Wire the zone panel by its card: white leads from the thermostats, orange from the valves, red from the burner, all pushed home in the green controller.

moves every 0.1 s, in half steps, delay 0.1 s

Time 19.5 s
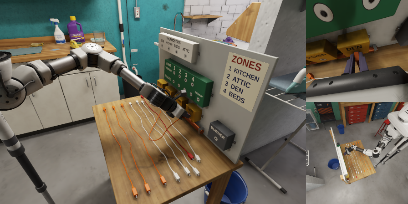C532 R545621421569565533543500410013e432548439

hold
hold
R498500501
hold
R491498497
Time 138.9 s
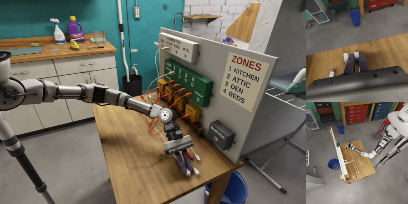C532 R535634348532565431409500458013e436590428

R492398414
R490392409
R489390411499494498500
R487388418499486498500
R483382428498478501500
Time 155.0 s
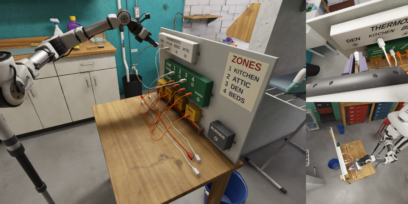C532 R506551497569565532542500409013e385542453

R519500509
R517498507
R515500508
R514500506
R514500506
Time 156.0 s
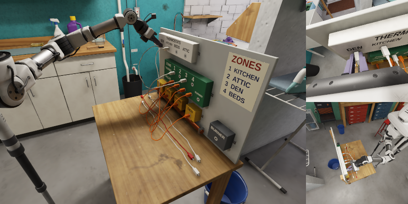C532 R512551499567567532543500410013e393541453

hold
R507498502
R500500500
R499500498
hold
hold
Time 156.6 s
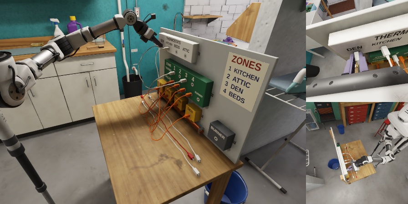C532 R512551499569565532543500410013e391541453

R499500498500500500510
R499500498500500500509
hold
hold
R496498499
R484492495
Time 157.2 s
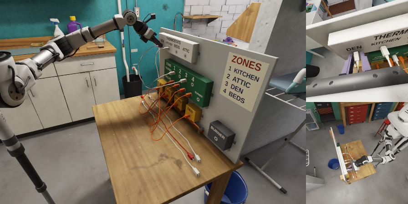C532 R511551499569565532543500410022e391541453

R466482486
R441466472500506500500
R425458456500516500500
R435472434500524500500
R460494414498528501500
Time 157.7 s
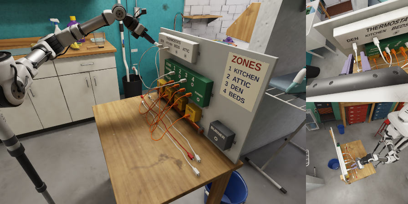C532 R497544490572565526534500406022e376541453

R492522402498530501500
R516542398500530500500
R531554400500530500500
R536556403498530501500
R537556404498532501500
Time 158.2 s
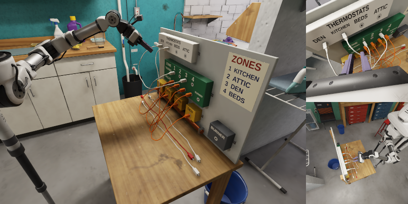C532 R501553464576565507509500400022e374549454

R539556404500532500500
R539556404500530500500
R539558404500530500500
R538558406500530500500
R538558406498530501500
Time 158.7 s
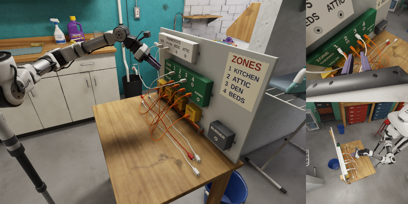C532 R511568440575565486481500402022e383558454

R538556406498530501500
R536556407500530500500
R536556407500530500500
R536556407500530500500
R536556407500528500500
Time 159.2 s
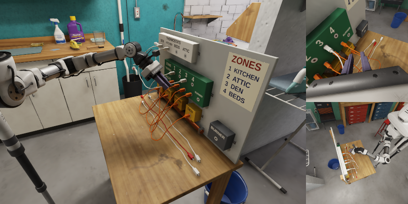C532 R521582415568565466456500410022e397567452

R536556407500528500500
R536556407500530500500
R534556408500530500500
R534556408500530500500
R534556408500530500500
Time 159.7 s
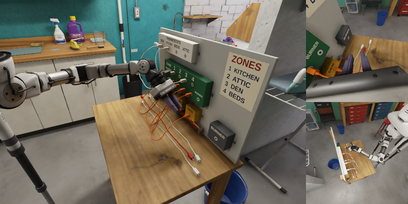C532 R530597391557565450434500425022e413575447

R534558409500530500500
R533560412499528498500
R530566415499528498500
R527572420500530500500
R525580427500530500500
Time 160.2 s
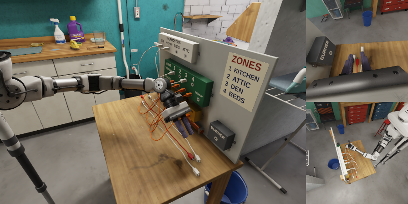C532 R539614369542565436416500445022e430584435

R522582436500528500500
R516572457500518500500
R509552476
R504528492
R501510497
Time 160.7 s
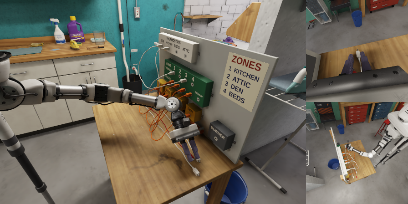C532 R542630358533565431410500457022e438591426

hold
hold
hold
R502506493
R506516486
R510532478
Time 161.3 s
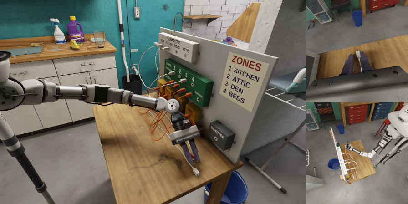C532 R543631357533565431410500457022e439591425

R511542476
R509540481
R503530489
R502516499
R500506500
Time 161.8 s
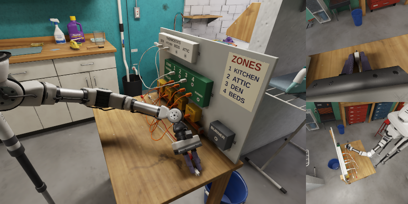C532 R545639353533565431410500457022e441594421

hold
hold
hold
R500500500500500500478
hold
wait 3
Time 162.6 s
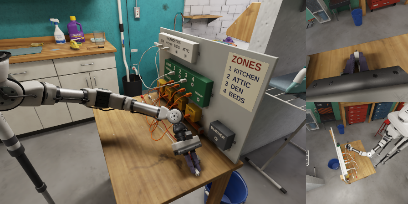C532 R545640353533565431410500457013e441595421

hold
R501488491
R500468475
R499438450
R497406430
R495386418
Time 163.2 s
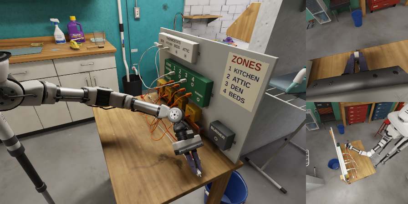C532 R545631346533565431410500457013e444589421

R494376416
R492374421497494499500
R491368432497482499500e523426501
R487364445500472500500e518414505
R482360457500470500500e513406507
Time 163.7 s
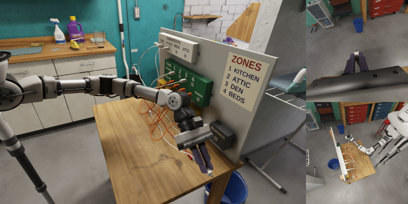C532 R543598327538564434413500450013e451569420

R479358467498470501500e511400501
R475356474498470501500e507398496
R471356482500470500500
R471356486500470500500
R469354489500470500500
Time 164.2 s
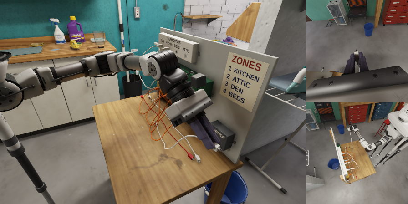C532 R537561320555564446430500429013e452542420

R469354489500470500500
R463360501498470501500
R452368521498470501500e477422488
R442402556500470500500e469460516
R438454595500470500500e449488552
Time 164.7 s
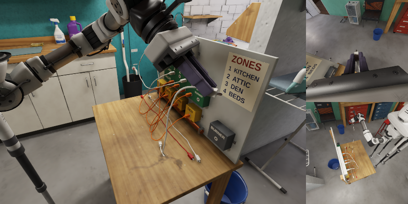C532 R526525321567564462451499413013e447521417

R440508624501470502500e428510579
R446546634501470502500e419526588
R452566633501470502500e416538585
R454572632501470502500e410544581
R452574633501470502500
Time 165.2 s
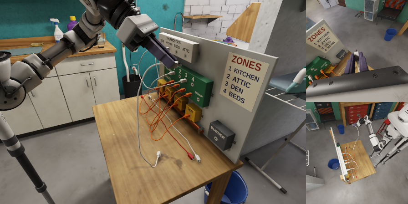C532 R511531352574564482477499403013e426527438

R452572633501470502500e390534564
R451572631501468502500e387534554
R451570631501468502500e389542546
R450570629501470502500
R450570629501470502500
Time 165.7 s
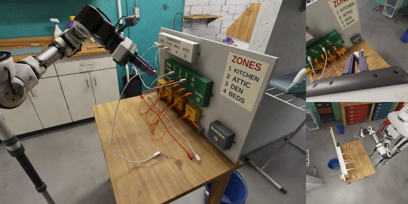C532 R498549386576564503504499400013e397539452

R455570630503470501500
R462572633503470501500
R485570633501470502500
R516566631500470500500
R554558617500472500500
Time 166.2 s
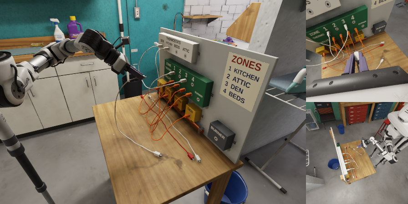C532 R490567419572565523530500405013e376554454

R591546597502478499500
R619534578502486499500
R632524567
R620516555
R594508538
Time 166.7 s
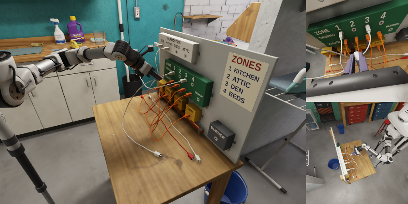C532 R516578443568565533543500410013e395557453

R559500521
R530496507
hold
hold
hold
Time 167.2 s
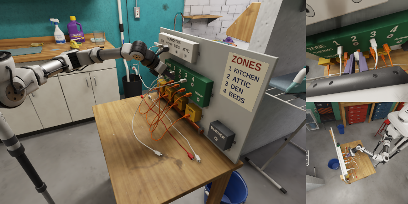C532 R526578447569565533543500410013e401557452

hold
hold
hold
R509500501
R516500503
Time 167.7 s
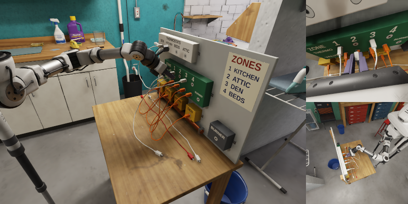C532 R526578447569565533543500410013e402557452

R521500506
R521500506
R517500507
R514500506
R514498506
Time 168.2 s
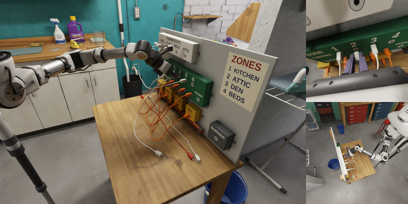C532 R531578449569565532543500410013e406557451

R514498506
R519498509
R521498508
R519498507
R516498505e508492500
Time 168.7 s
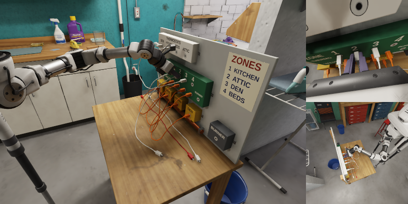C532 R533579450568566532543500410013e408556451

Re508492498
R516498505
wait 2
R509498501
R500500500
R499500498
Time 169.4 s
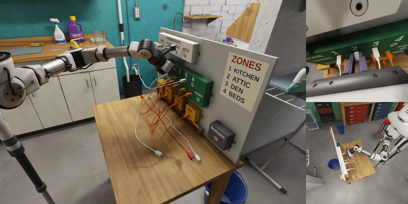C532 R533579450568566532543500410013e408555451

hold
hold
R499498498500500500510
R499498498500500500509
hold
hold
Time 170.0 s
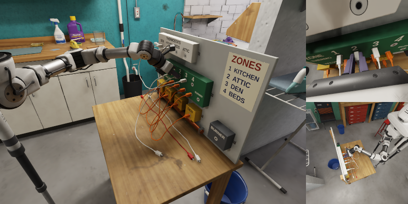C532 R533579450569565533543500410021e407556451

hold
hold
R497500499
R483496493
R464492484500502500500
R436490470500508500500
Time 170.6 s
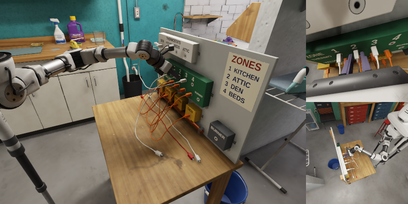C532 R530578448569565532543500410022e404555452

R420494454500518500500
R425512435498528501500
R441534420498534501500
R457552411499538503500
R467558408500540500500
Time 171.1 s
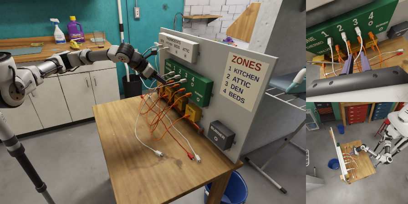C532 R513582431575565515520500402022e388561454

R472562406500540500500
R475564407498540501500
R477564407499540503500e490532495
R477564409498538501500e491524497
R479566408500538500500e500528494
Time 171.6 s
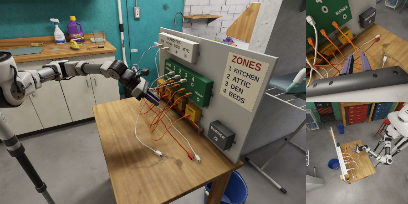C532 R507598406575565488485500401022e383571453

R481570412500538500500e503528495
R482572416500540500500e508528493
R484578423498538501500e513526494
R489584430498538501500
R494588441500536500500
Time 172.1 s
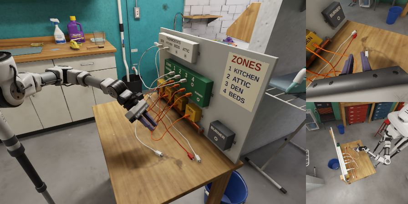C532 R503617385567564463452500412022e386578451

R500574460500524500500
R504554478
R504528492
hold
R500500500
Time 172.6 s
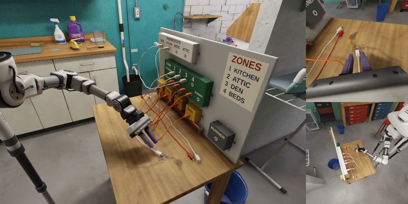C532 R503629379563564457443500418022e389583450

hold
R500500500
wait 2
R507506496
R516516491501502502500
R522530485
R524540484500504500500
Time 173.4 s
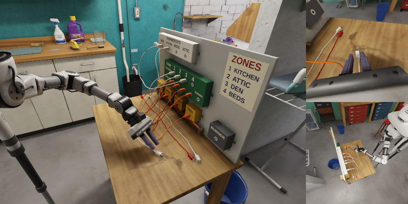C532 R506633378562565456443499418022e393584449

R519538488
R510530493
R504516499
R500506500
hold
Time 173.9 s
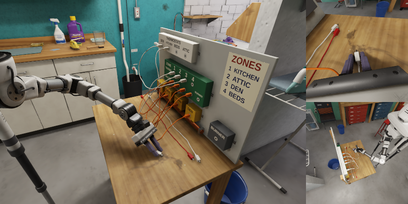C532 R509639376562564455442500419022e396588447

hold
hold
R500500500500500500478
hold
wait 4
R500490500
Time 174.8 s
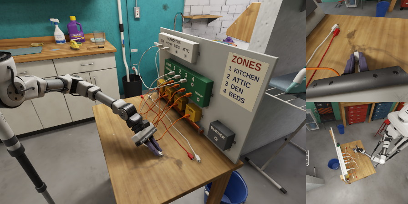C532 R509639376562564455442500419013e396588447

R498472501
R495444506500494500500
R493416511501484502500
R493400523500476500500
R497400539500472500500
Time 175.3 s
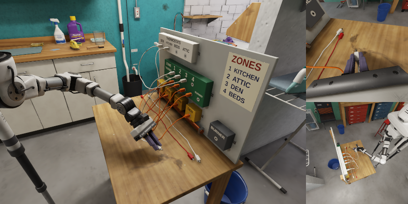C532 R508625377565565460448499415013e393583449

R505404551500470500500
R510408558500468500500
R513410563500468500500
R514412565500468500500
R515412567500468500500
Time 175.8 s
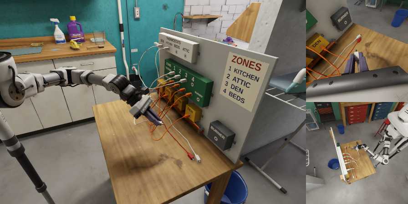C532 R509601392573565479473499404013e391575452

R515412567500468500500e509446508
R515412569502468499500e509440508
R515414569502468499500e512440505
R513414569500470500500
R513414569500470500500
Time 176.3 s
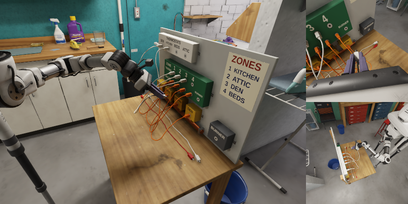C532 R512579410576565501501500400013e394560454

R513414569500468500500
R515414567500468500500
R515414569502468499500
R518416570502468499500
R534434567500472500500
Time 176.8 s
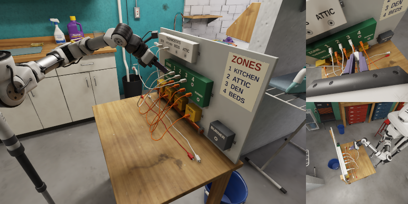C532 R516557428572566522529500404013e398545452

R556462564500476500500
R564488551502484499500
R557500534
R538504520
hold
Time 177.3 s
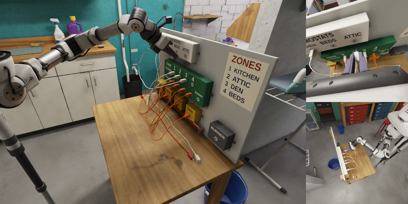C532 R529550441568566532543500410013e410540449

hold
R500500500
hold
hold
hold
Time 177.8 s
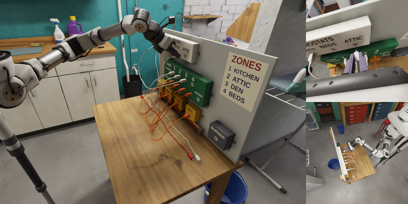C532 R530550442568566532543500410013e410540449

R507500502
R514502506
R519502509
R519500509
R517500507
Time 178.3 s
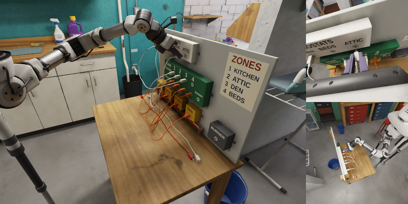C532 R533551443568566532543500410013e412540448

R514500506
R514500506
R514498506
R518498509
R522498510
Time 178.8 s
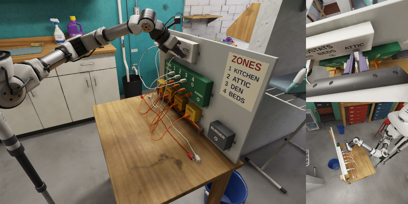C532 R536551445567567532543500410013e415540447

R522498510
R519498507
R517498507
hold
hold
R508498504
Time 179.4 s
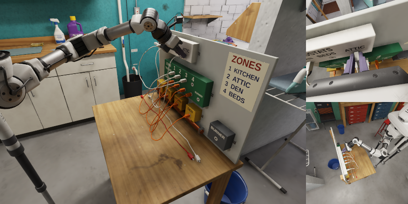C532 R537551445567568532543500410013e416540446

R500500500
R497500499
hold
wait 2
R499498498500500500513
hold
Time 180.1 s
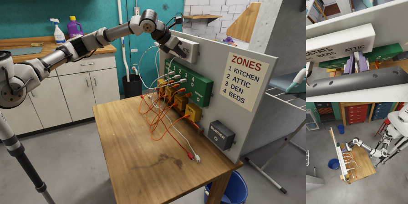C532 R537551445568566532543500410013e415540447

hold
hold
R491498497
R471494488
R448490474500506500500
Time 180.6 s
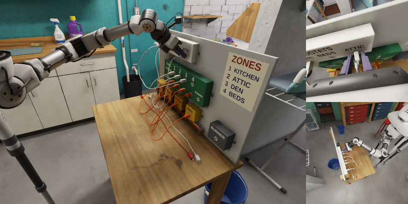C532 R536551444568566532543500410026e413540448

R425490461499514503500
R422504447499526504500
R439528433501534504500
R463552423501540504500
R482566417499542504500
